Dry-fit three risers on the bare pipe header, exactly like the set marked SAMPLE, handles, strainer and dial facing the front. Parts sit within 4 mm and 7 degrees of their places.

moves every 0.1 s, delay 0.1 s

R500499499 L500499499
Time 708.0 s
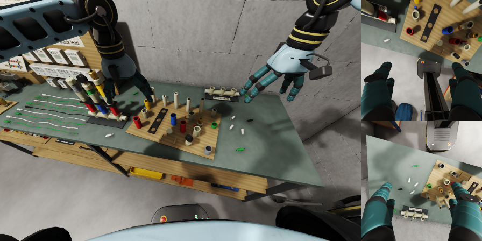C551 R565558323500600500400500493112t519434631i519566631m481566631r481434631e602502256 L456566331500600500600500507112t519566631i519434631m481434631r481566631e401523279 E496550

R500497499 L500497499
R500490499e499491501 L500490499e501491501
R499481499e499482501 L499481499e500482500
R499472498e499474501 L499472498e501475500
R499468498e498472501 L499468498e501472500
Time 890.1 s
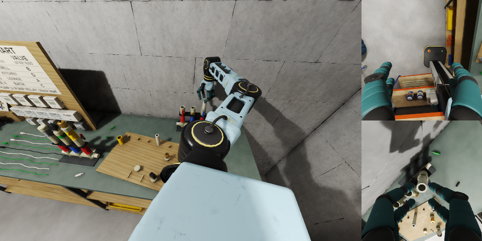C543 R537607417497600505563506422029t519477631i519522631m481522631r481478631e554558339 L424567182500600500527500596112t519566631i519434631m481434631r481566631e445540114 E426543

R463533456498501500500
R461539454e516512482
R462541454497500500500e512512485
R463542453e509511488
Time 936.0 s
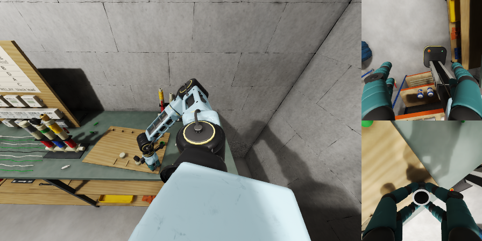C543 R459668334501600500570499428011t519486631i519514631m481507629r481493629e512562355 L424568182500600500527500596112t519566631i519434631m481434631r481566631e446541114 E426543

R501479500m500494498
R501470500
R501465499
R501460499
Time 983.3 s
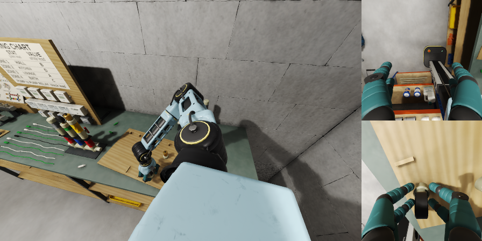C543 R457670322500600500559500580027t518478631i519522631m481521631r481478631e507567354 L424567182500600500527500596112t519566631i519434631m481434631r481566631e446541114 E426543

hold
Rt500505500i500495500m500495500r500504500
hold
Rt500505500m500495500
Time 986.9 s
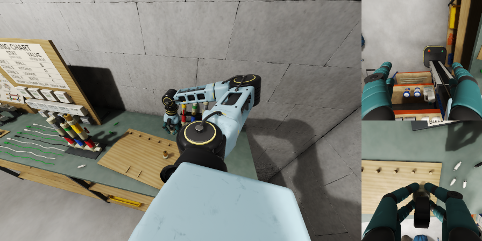C543 R489631372500600499593500464008t519488630i519512631m481512631r481486630e553551340 L424568182500600500527500596112t519566631i519434631m481434631r481566631e445541114 E426543

R534465554501541500500e505501496
R534465553501540500500r501515493e500502500
R535465553501539499500e495499504
R535466553500538499500e489499509
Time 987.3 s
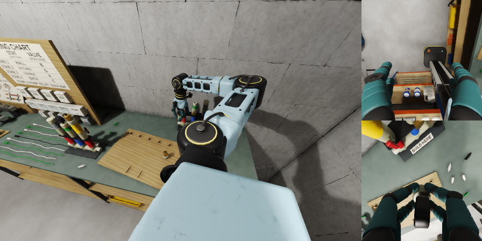C543 R500619391499600499567500425008t519488630i519513631m481512631r481486630e555551338 L424568182500600500527500596112t519566631i519434631m481434631r481566631e445541114 E426543

R534467553500539499500e485499511
R534468554501540499500e478500517
R533471553501541499500
R532477550501540499500
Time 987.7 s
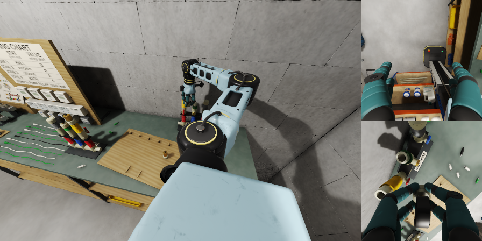C543 R512608409499600499526499404008t519488630i519513631m481512631r481486630e551551342 L424568182500600500527500596112t519566631i519434631m481434631r481566631e445541114 E426543

R525493539501531499500
R518508526501521498500
R509512514501511498500
hold
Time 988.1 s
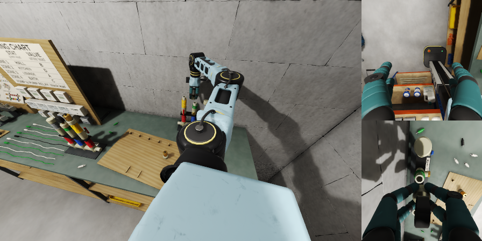C543 R521606422499600498492498400008t519488630i519513631m481512631r481486630e541551348 L424568182500600500527500596112t519566631i519434631m481434631r481566631e445541114 E426543

hold
hold
Rt499508497i501485494m501485494r501515494
hold
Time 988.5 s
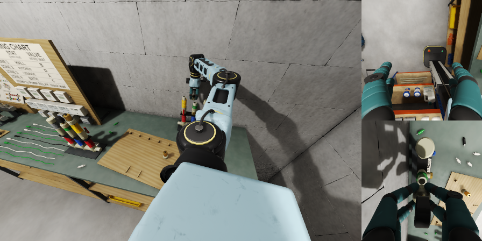C543 R521607423500600499489499401008t519488630i519513631m481512631r481486630e539552349 L424568182500600500527500596112t519566631i519434631m481434631r481566631e445541114 E426543

Ri501485493m501485493r501515493
hold
hold
hold
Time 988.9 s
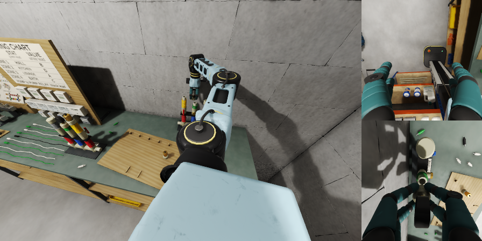C543 R521607423500600499489499401008t519488630i519512631m481512631r481486630e539552349 L424568182500600500527500596112t519566631i519434631m481434631r481566631e445541114 E426543

R500499497
R500499497
hold
hold
Ri501486494m501485494r501515494
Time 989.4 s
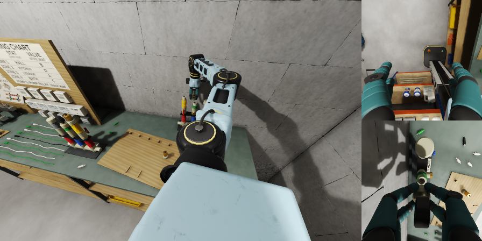C543 R521607423500600499489499401008t519488630i519512631m481512631r481486630e539552349 L424568182500600500527500596112t519566631i519434631m481434631r481566631e445541114 E426543

R501498498i501486494m501485494r501515494
Ri501486494m501485494r501515494
Ri501486493m501485493r501515493
Ri501486493m501485493r501515493
Ri501486493m501485493r501515493
Ri501486494m501485494r501515494
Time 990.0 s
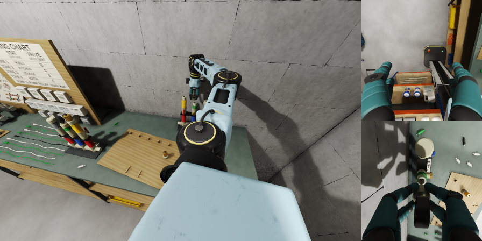C543 R521607422500600499489499401008t519488630i519512630m481512631r481486630e539552348 L424568182500600500527500596112t519566631i519434631m481434631r481566631e445541114 E426543

Ri501486494m501485494r501515494
Ri501486494m501485494r501515494
Ri501486494m501485493r501515493
Ri501486494m501485493r501515493
R501500498i501486494m501485493r501515493
R506505497i501486494m501485494r501515494
R511510497500500499500i501486494m501485494r501515494
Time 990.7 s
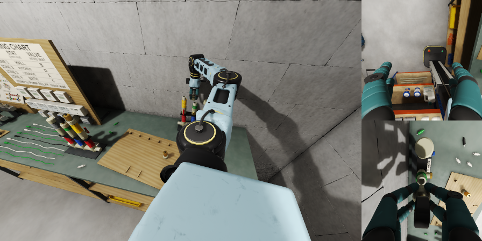C543 R521607422500600499489499401008t519488630i519512630m481512631r481486630e539552348 L424568182500600500527500596112t519566631i519434631m481434631r481566631e445541114 E426543

R511512497i501486494m501485494r501515494
R508511498i501486494m501485493r501515493
R504510498i501486494m501485493r501515493
R502509498i501486494m501485493r501515493
